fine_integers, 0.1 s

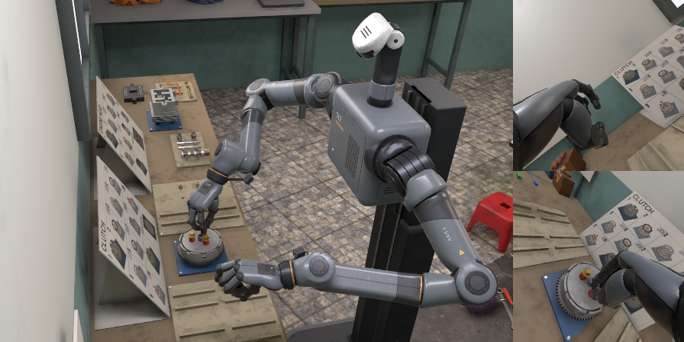R 511 -64 93, 3 4 -100, 85 53 5, 3, tips 16 38 123, 24 55 125, 6 61 125, -13 41 60. L 528 307 198, 64 -12 -75, -74 14 -66, 13, tips 17 -26 108, 26 -67 110, 6 -44 75, -13 -40 67. Base. Camera 731 1221 1154, -23 -80 -55, -97 25 4
51143,-6421,9253,15192,27373,790,325,1632,3801,12292,2415,5455,12490,560,6097,12461,-1334,4132,6037,52837,30653,19821,-16530,19905,-7475,1320,1722,-2571,10805,2578,-6705,10951,560,-4378,7497,-1309,-4010,6669,0,0,0

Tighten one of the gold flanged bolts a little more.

51266,-6443,9141,18597,25104,759,0,1932,5501,11692,2315,4355,12089,560,4897,11960,-1320,4134,6047,52866,30646,19808,-16531,19900,-7469,1322,1716,-2584,10804,2603,-6707,10948,560,-4379,7507,-1330,-4009,6590,-3,-2,-5
